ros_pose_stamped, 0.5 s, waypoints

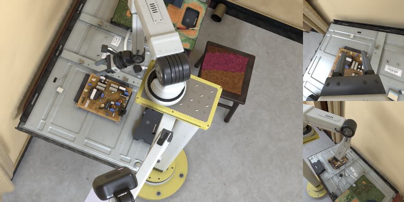R 384 -113 190, 71 39 -59, 41 -91 -9, 38. Camera 136 647 1963, 0 -37 -93, -93 -34 14
pose: {position: {x: 0.3840, y: -0.1130, z: 0.1896}, orientation: {x: -0.875, y: -0.169, z: -0.432, w: 0.137}}
gripper: {position: 0.0380}

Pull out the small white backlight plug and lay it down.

pose: {position: {x: 0.3854, y: -0.1402, z: 0.1116}, orientation: {x: -0.887, y: 0.021, z: -0.462, w: -0.009}}
